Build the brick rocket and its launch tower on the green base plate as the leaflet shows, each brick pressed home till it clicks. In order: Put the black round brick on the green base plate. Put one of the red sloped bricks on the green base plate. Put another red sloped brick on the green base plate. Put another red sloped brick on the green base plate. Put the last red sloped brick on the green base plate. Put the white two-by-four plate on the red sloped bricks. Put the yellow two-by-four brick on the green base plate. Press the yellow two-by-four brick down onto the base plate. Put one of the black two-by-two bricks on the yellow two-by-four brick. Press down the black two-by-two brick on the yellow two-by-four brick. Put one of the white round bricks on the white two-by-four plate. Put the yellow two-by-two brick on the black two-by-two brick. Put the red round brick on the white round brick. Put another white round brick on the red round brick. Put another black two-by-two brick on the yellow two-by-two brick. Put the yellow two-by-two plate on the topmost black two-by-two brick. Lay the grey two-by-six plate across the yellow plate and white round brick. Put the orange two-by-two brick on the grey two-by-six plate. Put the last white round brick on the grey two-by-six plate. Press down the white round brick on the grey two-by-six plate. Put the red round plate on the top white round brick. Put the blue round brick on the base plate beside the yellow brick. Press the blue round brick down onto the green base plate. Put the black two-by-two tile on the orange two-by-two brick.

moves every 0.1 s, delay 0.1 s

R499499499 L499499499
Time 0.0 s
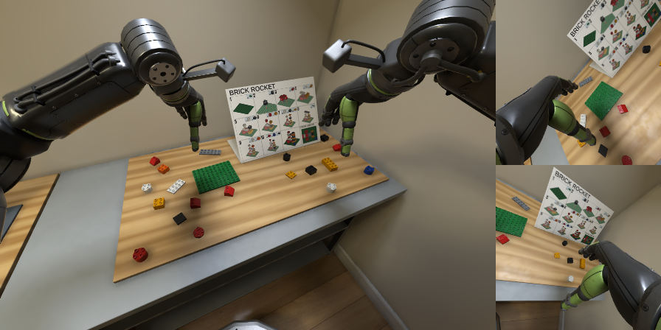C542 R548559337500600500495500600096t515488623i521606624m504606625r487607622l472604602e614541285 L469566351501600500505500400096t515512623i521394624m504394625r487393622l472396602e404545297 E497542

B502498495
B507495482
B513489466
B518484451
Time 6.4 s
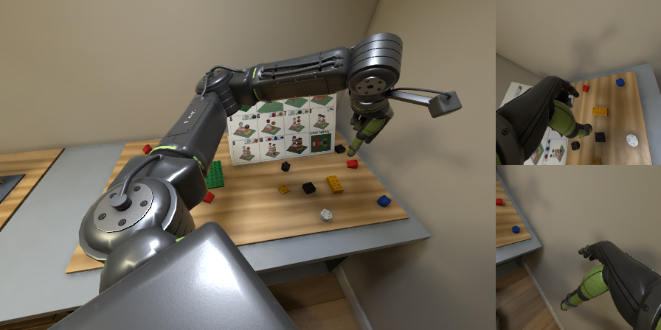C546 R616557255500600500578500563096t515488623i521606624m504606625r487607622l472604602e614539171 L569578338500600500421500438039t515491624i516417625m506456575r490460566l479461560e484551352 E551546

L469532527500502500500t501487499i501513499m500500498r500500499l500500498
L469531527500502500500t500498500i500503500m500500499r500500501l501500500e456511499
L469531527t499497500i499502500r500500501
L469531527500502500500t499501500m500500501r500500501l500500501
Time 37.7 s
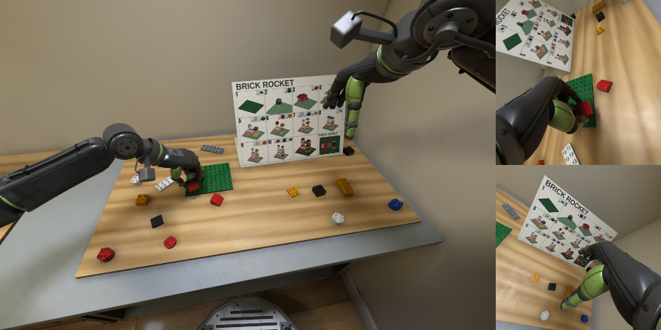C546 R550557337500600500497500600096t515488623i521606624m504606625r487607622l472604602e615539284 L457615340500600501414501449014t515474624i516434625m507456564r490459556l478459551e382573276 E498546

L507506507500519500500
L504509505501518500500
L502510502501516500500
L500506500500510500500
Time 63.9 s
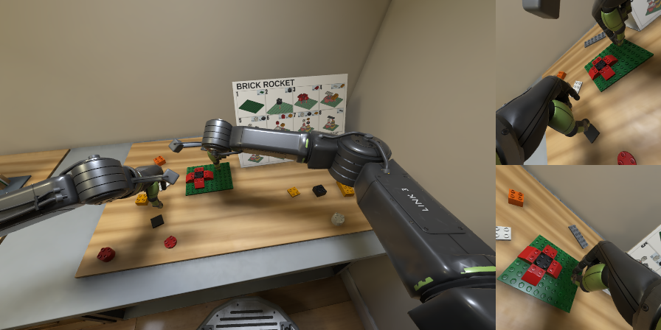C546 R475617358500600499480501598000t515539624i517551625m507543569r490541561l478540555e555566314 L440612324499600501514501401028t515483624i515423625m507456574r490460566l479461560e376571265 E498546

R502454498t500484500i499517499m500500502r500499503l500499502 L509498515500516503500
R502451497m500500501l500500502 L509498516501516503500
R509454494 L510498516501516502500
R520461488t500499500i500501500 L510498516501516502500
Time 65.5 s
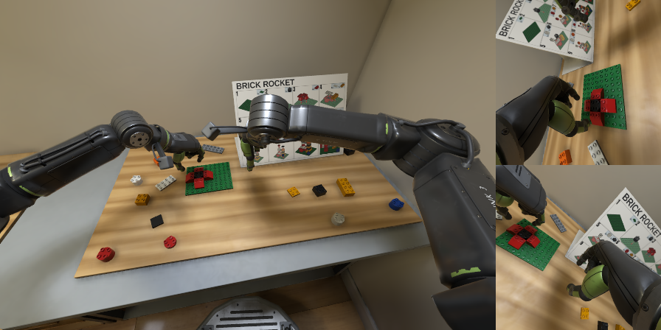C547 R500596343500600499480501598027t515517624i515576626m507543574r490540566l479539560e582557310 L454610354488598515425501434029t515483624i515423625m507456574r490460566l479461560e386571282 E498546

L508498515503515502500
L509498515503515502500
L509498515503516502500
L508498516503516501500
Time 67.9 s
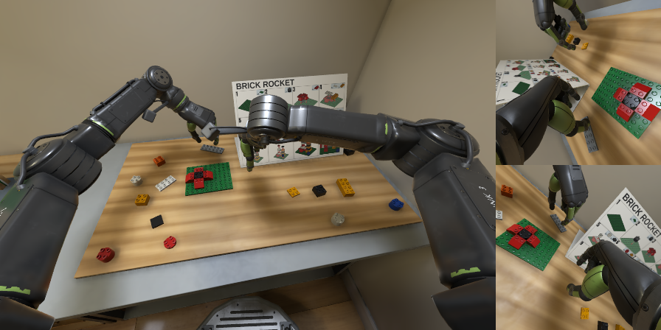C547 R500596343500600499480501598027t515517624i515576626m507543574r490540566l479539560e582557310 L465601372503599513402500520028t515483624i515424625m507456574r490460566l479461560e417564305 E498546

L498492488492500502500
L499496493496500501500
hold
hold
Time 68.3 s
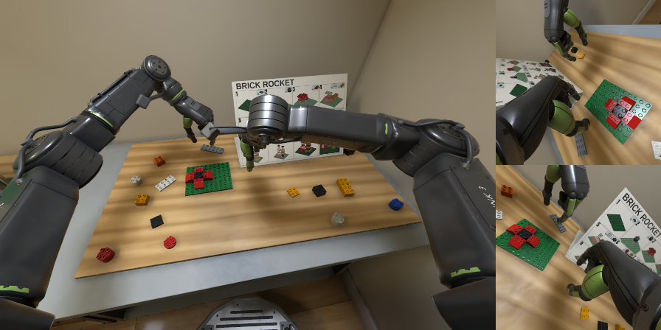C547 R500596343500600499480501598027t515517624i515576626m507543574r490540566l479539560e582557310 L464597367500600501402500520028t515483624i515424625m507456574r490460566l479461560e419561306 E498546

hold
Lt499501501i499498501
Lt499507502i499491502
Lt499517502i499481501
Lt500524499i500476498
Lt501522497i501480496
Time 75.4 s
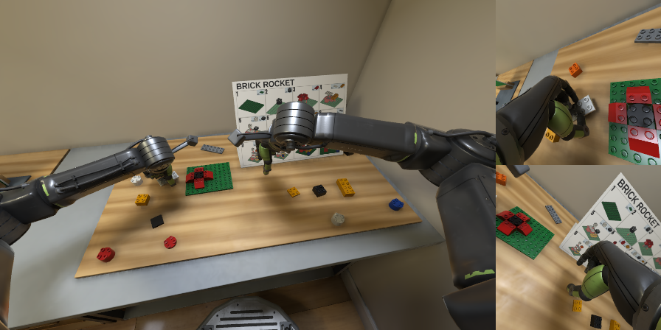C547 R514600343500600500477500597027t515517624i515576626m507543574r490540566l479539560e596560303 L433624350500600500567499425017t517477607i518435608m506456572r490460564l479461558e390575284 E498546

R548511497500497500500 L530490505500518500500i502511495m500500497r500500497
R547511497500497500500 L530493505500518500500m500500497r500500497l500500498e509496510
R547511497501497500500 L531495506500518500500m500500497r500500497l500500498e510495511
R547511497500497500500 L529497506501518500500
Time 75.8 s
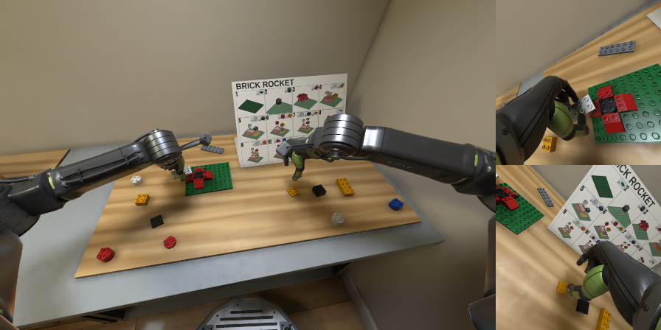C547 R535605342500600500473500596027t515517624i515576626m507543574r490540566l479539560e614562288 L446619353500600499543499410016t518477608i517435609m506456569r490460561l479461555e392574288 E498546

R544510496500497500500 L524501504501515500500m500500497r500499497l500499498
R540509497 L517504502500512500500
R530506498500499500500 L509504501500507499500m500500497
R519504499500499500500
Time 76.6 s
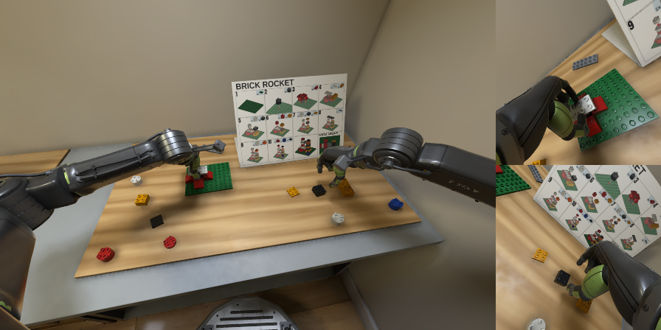C546 R561612340500600500468500595027t515517624i515576626m507543574r490540566l479539560e627562267 L457621356500600500519500402017t518477608i517435609m506455563r490459556l478459551e396574291 E498546

hold
hold
R498499499 L499499499
hold
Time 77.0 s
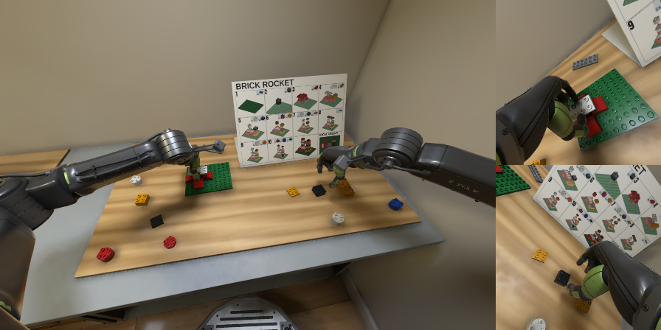C546 R561612340500600500468500595027t515517624i515576626m507543574r490540566l479539560e627562267 L457621356500600500519500402017t517477608i517435609m506455563r490457556l478458551e396574291 E498546

R498499499 L499499499
hold
hold
hold
L499504499495499498500
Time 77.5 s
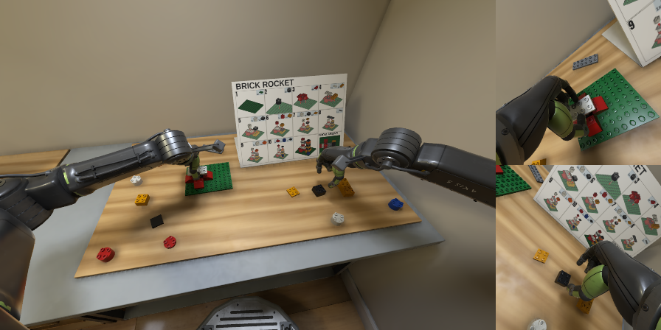C546 R560612340500600500468500595027t515517624i515576626m507543574r490540566l479539560e627562267 L457621356500600500519500402017t517477608i517435609m506455563r490457556l478458550e396574291 E498546

L499509499490498497500
L499507500493499498500
L500503500
L500501499t497495496
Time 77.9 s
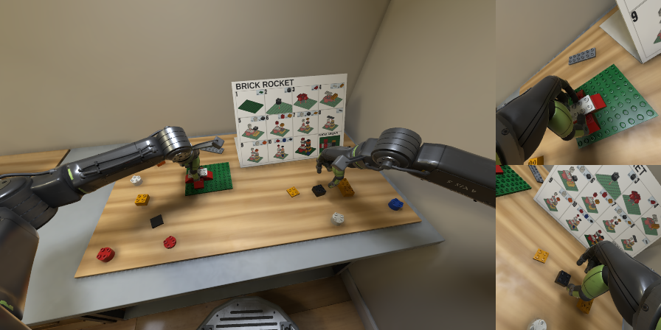C546 R560612340500600500468500595027t515517624i515576626m507543574r490540566l479539560e627562268 L457623355503600491521491403017t517477608i517435609m506455563r490457556l478458550e397575292 E498546

L499501499
L499501499
L498501499
L498502500
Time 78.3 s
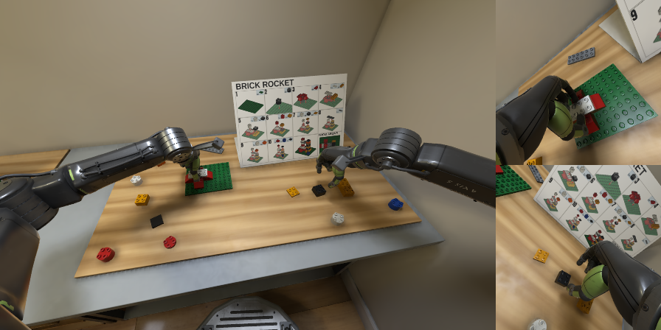C546 R560612340500600500468500595027t515517624i515576626m507543574r490540566l479539560e627562268 L457624355503600491521490403017t516477608i517435609m506455563r490457556l478458550e397575291 E498546

hold
hold
L499502499
hold
hold
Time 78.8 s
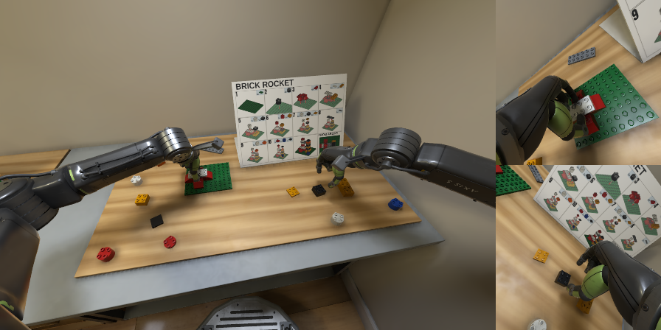C546 R560612340500600500468500595027t515517624i515576626m507543574r490540566l479539560e627562268 L457624356503600491521491403017t516477608i517435609m506455563r490457556l478458550e397575292 E498546

L499503499
L499504499t499496497i502509497
L499501499t500498499i501503499
L499499499t500501500i500499500
L499498499t499504500i499497500
L499496499t499506500i499494500
L499492496503501501500t500504499i499490499m500501505r500502504l500502504
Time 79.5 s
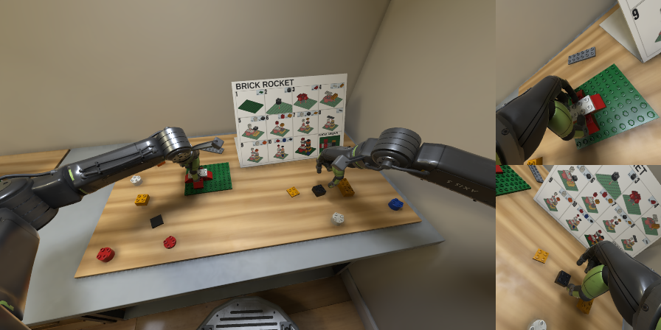C546 R560612340500600500468500595027t515517624i515576626m507543574r490540566l479539560e627562268 L457624356503600491521490403018t516478608i518434609m506455563r490457556l478458550e397575291 E498546

L498488495505502501500t502493498i501506499m500501512r500503510l501503509
L499490496506502502500t502486498i501506499
L500494497506502502500i500505500
L500499498t500495500i500501500
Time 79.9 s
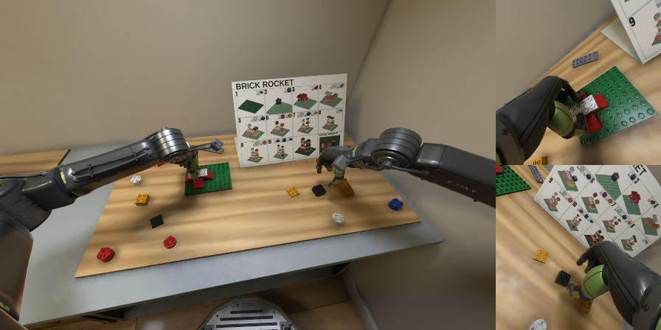C546 R560612340500600500468500595027t515517624i515576626m507543574r490540566l479539560e627562268 L456620355500600498519498402012t517472606i518435608m507456574r490460565l479461559e395574290 E498546

L499502499t499504500i500503499m500500499
L499504500t500504500i501504500m499500500
L499505500t500499500
L500506499m500500501
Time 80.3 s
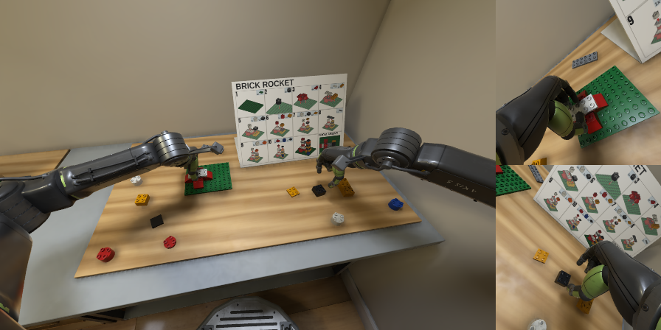C546 R560612340500600500468500595027t515517624i515576626m507543574r490540566l479539560e627562268 L456622355500600500518500402011t517473606i518437608m506456574r490460566l479461559e395575289 E498546

L499506498t501496500i500501500
L499507497t500499499i500503499m500500499
L499509497t500496498i500506498m500500497r500499498l500499498
L499511496t500494497i501508498r500500497l501500497e499501499
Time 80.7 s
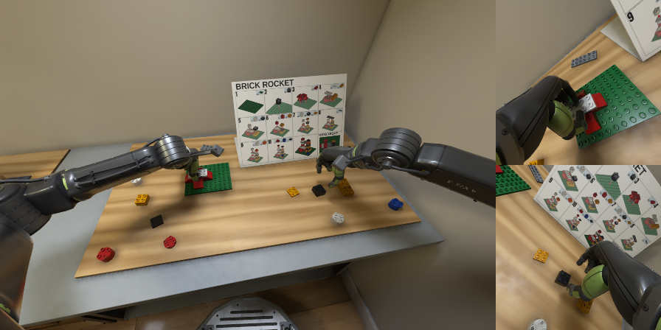C546 R560612340500600500468500595027t515517624i515576626m507543574r490540566l479539560e627562268 L456623355500600501518501402007t518470606i518439606m506456574r490460566l479461559e394576289 E498546

L499513496m500500497l501499497
L498516496i501507499m500500497r500500497l501499497
L498517497t500496499i500503501m500500497r500500497
L498519496t500498499i500501501m500500497l500500498
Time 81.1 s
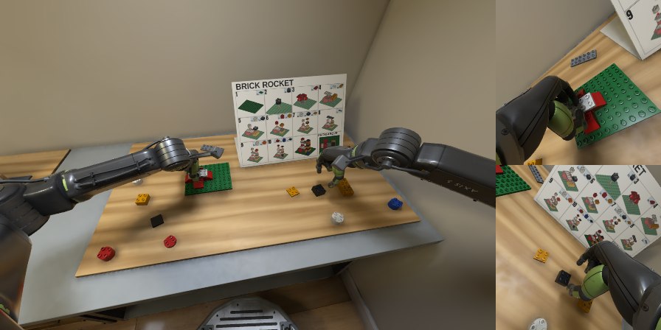C546 R560612341500600500468500595027t515517624i515576626m507543574r490540566l479539560e627562269 L456625355500600502518502402003t518468605i519443604m506456570r490460562l479460556e394576290 E498546

L497521496i500500503m500500497r500499497l500500498
Lt499500500i499499504m500500497l500500498
Lm500500497r500499497l500499498
Lt499499500i499500504m500500497r500499498l500499498
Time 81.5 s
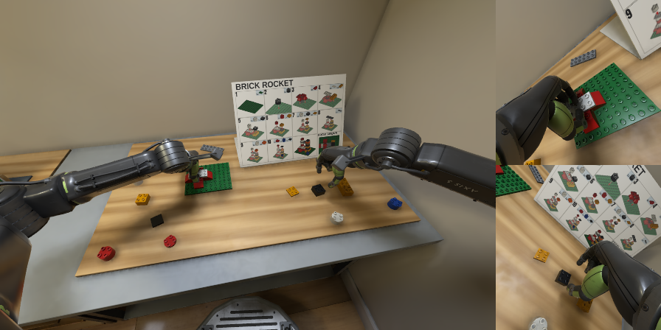C546 R560612341500600500468499595027t515517624i515576626m507543574r490540566l479539560e627562269 L456625355500600503518503402003t518467604i519443602m506456566r490459559l478460553e394577290 E498546

Lm500499498r500499498
L498518497i500501504
L499507499t499500501i499499504m500500502r500500501l500500501
L500496501t499502501i499496505m500500506r500501506l501501504
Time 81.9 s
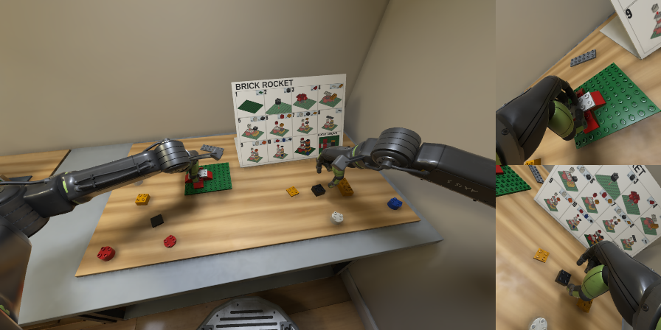C546 R560612341500600500468499595027t515517624i515576626m507543574r490540566l479539560e627562269 L456625355500600503518502402003t518467604i519443602m506456563r490458557l478459551e394577290 E498546

L500491501t499503501i498493505m500499508r500501505l500501505
R500497499t500494500i500506500 L499489500t499506501i498489503m500500507
R501488498500502500500t500484500i500516500 L493484499500502500500t499511501i498484501m500501505r500500502
R503478499500504500500 L484481497500505500500t498511501m500501503r500500502l500500502
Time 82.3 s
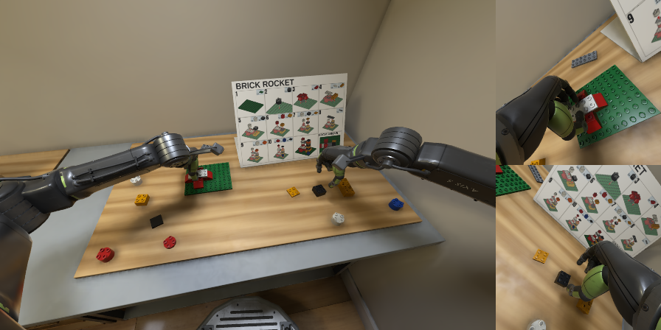C547 R560611340500600500468500595031t515515624i515579626m507543574r490540566l479539560e627562267 L456621354500600499517499402012t517472606i517434608m506456572r490459562l478460556e394575289 E498546

R513476502500506500500 L469483497500509500500t498509501r500500502
R524482504500507500500 L456488496500512500500t499504500r500500502e468486468
R532501506500508499500 L449491496500513500500r500500502l501500501e467486462
R535521507500508499500 L447493495501514500500t501500499e471487461
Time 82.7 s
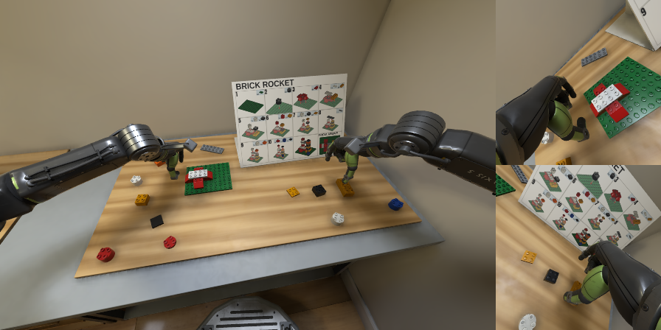C546 R566603342499600500476500597051t515502624i515592626m507543574r490540566l479539560e629560265 L444616354499600499505499400027t515482607i516424608m506456574r490459564l478460558e385570281 E498546

R532530507500508500500 L447494495500514500500
R527528506500507500500 L448494496500513500500r500501501l500501501
R519523503500505500500 L450494497500513499500
R511517501500504500500 L454495496500512500500
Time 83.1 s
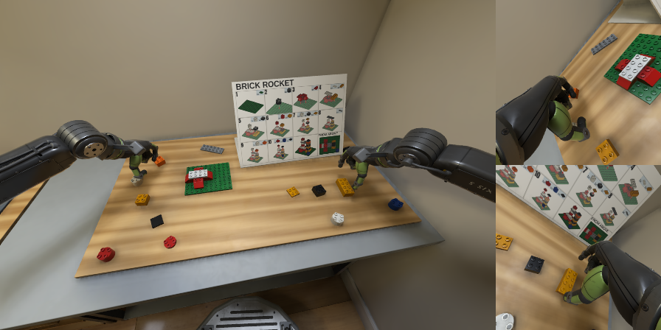C546 R582616345500600499488501599051t515501624i515592626m507543574r490540566l479539560e630561260 L417613352499600500482500402027t516482606i516423608m506456574r490460566l479460559e374565265 E498546

R504508501 L463495497501510500500
L476497498501507500500
R500499499 L488498498
hold
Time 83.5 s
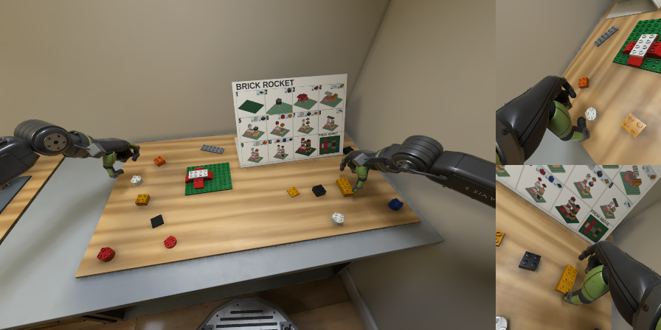C546 R583619345500600499491501600051t515501624i515592626m507543574r490540566l479539560e631562259 L404612351500600501470501405027t516482606i516423608m506456574r490460566l478461559e371564257 E498546

L500499499
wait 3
L501499499
R501499500
hold
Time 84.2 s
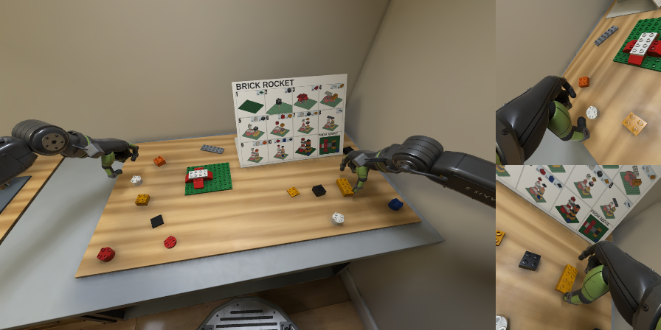C546 R583619345500600499491501600051t515501624i515592626m507543574r490540566l479539560e631562259 L403612351500600501470500405027t516482606i516423608m506456574r490460566l478461559e371563257 E498546

hold
hold
R500508496501500500500
R501516494t500505500i500496500
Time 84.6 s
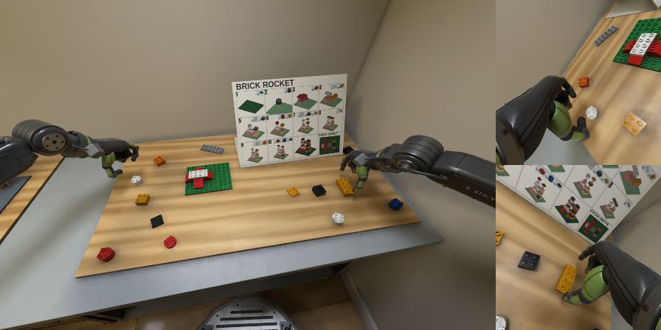C546 R584619345500600500491500600051t515501624i515592626m507543574r490540566l479539560e631562259 L403612351500600501470500405027t516482606i516423608m506456574r490460566l478461559e371563257 E498546

R501519495
R501516498t500505500i500496500
R500509499t500505500i500496500
Rt500505500i500496500
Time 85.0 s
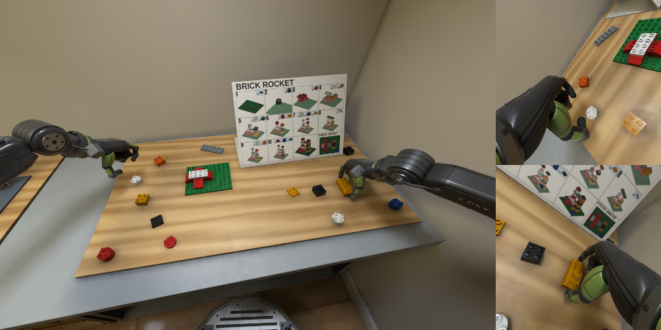C546 R584627344500600500491500600044t515506624i515588626m507543574r490540566l479539560e631564258 L403611351500600501470500405027t516482606i516423608m506456574r490460566l478461559e371563257 E498546

R500500499i500496500
Rt500499500i500501500
Rt501513499i501487499m500500499r500501499l500500499
R500499500t502527496i503473496m500500497r500500497l500500497
R500495500t503538492i504463492
R500490499m500500497r500500497l501500497
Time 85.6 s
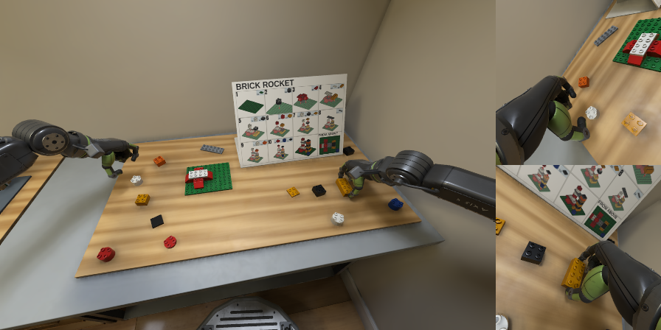C546 R584628344500600500491500600037t515511624i516583625m507543572r491540564l479539558e631564259 L403612351500600501470500405027t516482606i516423608m506456574r490460566l478461559e371563257 E498546

R500484499t503539490i503462490m500500497r500500497l501501497
R500481499m500500497
R500487499m500500497r500500497l500500498
Rm500500497r499500497l500500498
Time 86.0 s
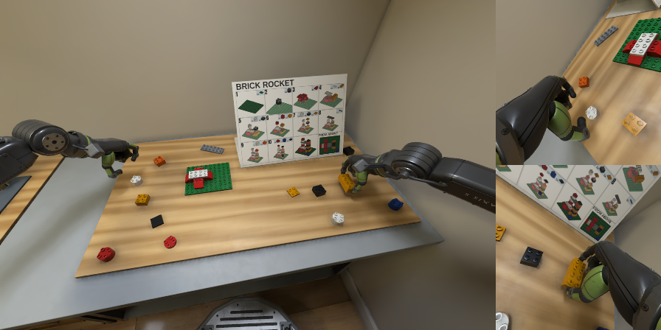C546 R584621344500600500491500600037t515512624i515583625m507543568r491540561l479540555e631563258 L403612351500600501470500405027t516482606i516423608m506456574r490460566l478461559e371563257 E498546

hold
Rm500500497r500501498l500501498
R499498499
R494490500500499500500
R485482501m500501498r499501499l500501499
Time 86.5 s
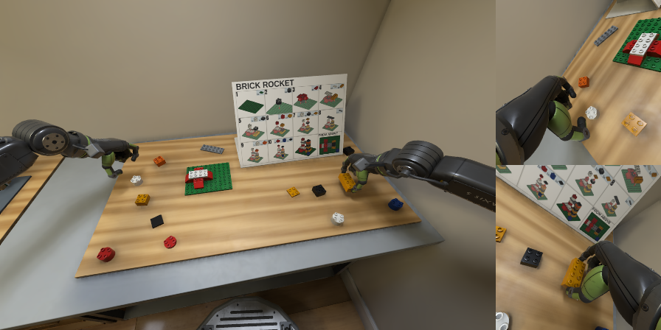C546 R584621344500600500491500600037t515512624i514583625m507543564r490541558l479541552e631562258 L403612351500600501470500405027t516482606i516423608m506456574r490460566l478461559e371563257 E498546

R470483503500499500500
R457488504500499500500e488501531
R451494505500499500500m500501500r500502499
R449498506
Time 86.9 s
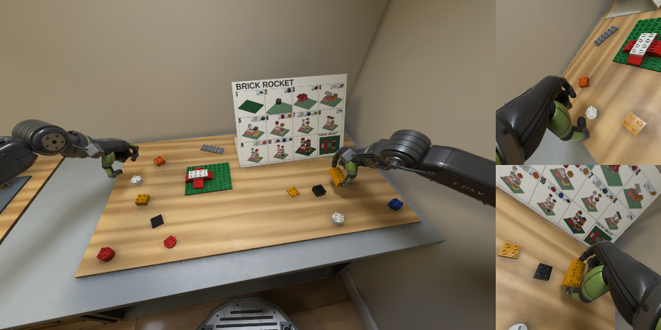C546 R571614346500600500489500599037t515512624i514583625m507544563r490541557l478542551e628562266 L403611351500600501470500405027t516482606i516423608m506456574r490460566l478461559e371563257 E498546

R448500506500499500500
R448501506
R449501506501499500500
R449500505501498500500 L501499499
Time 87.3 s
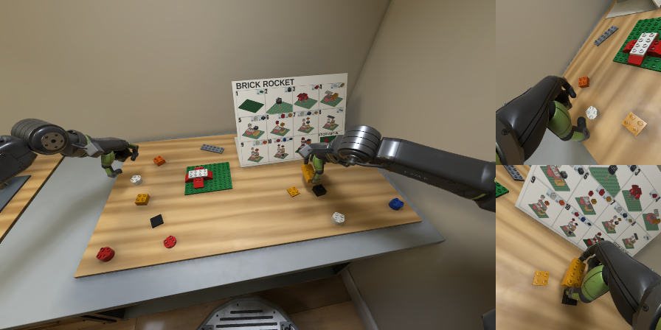C546 R548614348500600500488500599037t515512624i514583625m507545563r490543556l478542551e618565284 L403611351500600501470500405027t516482606i516423608m506456574r490460566l478461559e371563256 E498546

R449500505
R449501506500499500500
R449501506500499500500
R449501506
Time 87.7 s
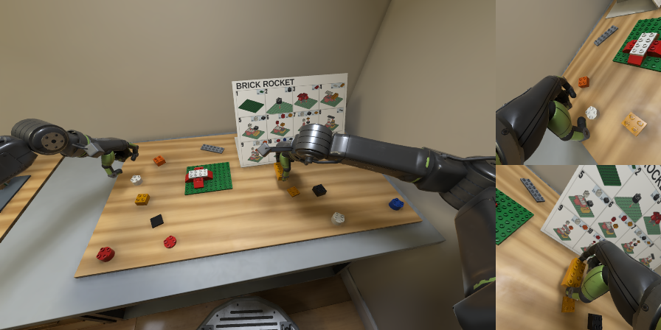C546 R525615351500600500486500599037t515512624i514583625m507545563r490543556l478542551e601568299 L404611351500600501470500405027t516482606i516423608m506456574r490460566l478461559e371563256 E498546

R449501505500499500500
R449501505
R449500506501499501500
R450500506501498501500
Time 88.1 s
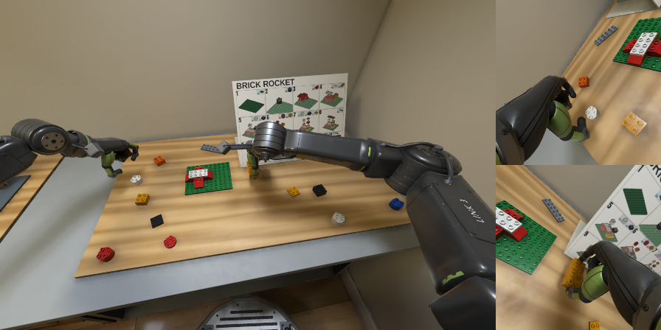C546 R502616354500600500484501599037t515512624i514583625m507545563r490543556l478542551e581569309 L404611351500600501470500405027t516482606i516423608m506456574r490460566l478461559e371563256 E498546

R453502505
R457504505
R469506503
R480507502501499500500
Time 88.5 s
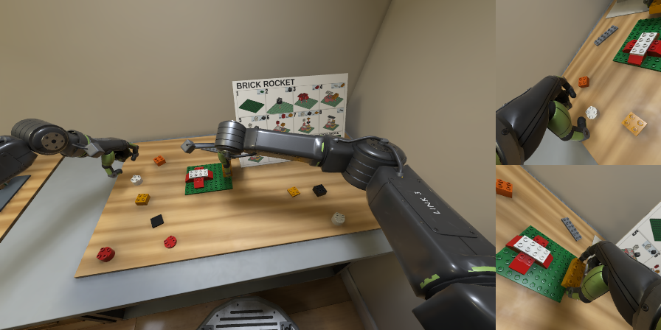C547 R483617356500600500483500598037t515512624i514583625m507545563r490543556l478542551e561569313 L404611351500600501470500405027t516482606i516423608m506456574r490460566l478461559e371563256 E498546

R492504500
R499500499
R501499499500500501500
hold
